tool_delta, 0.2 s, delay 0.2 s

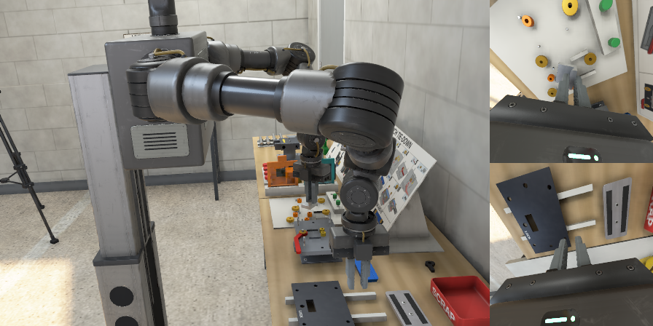R 203 542 792, 0 100 0, 100 0 1, 16. L 181 576 1310, 0 100 0, 77 0 -63, 10. Base. Camera 637, -2 32 95, 100 6 0

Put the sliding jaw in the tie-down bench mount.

R500500499 L455525489500500568490 B500500500
